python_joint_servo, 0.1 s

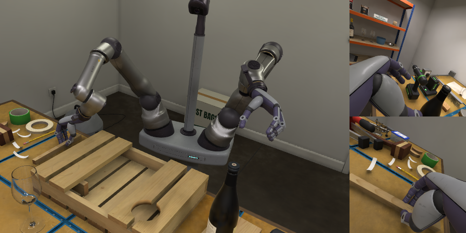R joints 6 24 96 114 -68 -50, 475 -413 21, 20 -4 -98, -19 -98 1, 15, tips 17 41 133, 24 72 136, 6 74 136, -14 75 134. L joints -7 -1 114 -99 37 156, 565 343 333, 80 -23 -56, -34 -94 -11, 72, tips 16 -7 137, 27 -96 138, 5 -96 138, -16 -96 134. Camera 1471 339 800, -85 -24 -46, -31 95 8
right.servo_j([0.101, 0.421, 1.675, 1.995, -1.191, -0.873])
right.gripper.move(0.015)
right.move_thumb(0.017, 0.041, 0.133)
right.move_index(0.024, 0.072, 0.136)
right.move_middle(0.006, 0.074, 0.136)
right.move_ring(-0.014, 0.075, 0.134)
left.servo_j([-0.121, -0.019, 1.995, -1.736, 0.638, 2.720])
left.gripper.move(0.072)
left.move_thumb(0.016, -0.007, 0.137)
left.move_index(0.027, -0.096, 0.138)
left.move_middle(0.005, -0.096, 0.138)
left.move_ring(-0.016, -0.096, 0.134)

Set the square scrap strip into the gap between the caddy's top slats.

right.servo_j([0.102, 0.421, 1.675, 1.995, -1.190, -0.874])
right.gripper.move(0.027)
right.move_thumb(0.016, 0.031, 0.136)
right.move_index(0.024, 0.076, 0.138)
right.move_middle(0.005, 0.075, 0.137)
right.move_ring(-0.014, 0.072, 0.134)
left.move_index(0.026, -0.095, 0.138)
